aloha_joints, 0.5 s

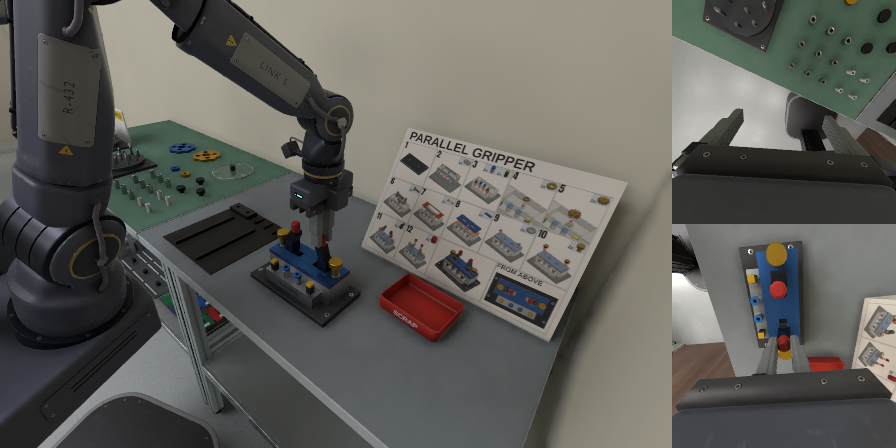R joints 5 8 -38 106 -11 54 -107, 315 -469 135, 0 1 -100, 94 -34 0, 17. L joints -1 12 -3 93 -20 74 3, 434 297 230, 0 0 -100, 0 -100 0, 110. Torso joints 527. Base. Camera -172 -666 494, 80 28 -53, 35 -94 4
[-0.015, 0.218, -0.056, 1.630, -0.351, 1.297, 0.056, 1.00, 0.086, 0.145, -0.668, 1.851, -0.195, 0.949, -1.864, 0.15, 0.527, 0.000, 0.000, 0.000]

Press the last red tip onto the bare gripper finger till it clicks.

[-0.014, 0.218, -0.056, 1.631, -0.351, 1.296, 0.056, 1.00, 0.086, 0.147, -0.668, 1.851, -0.196, 0.948, -1.864, 0.27, 0.527, 0.000, 0.000, 0.000]
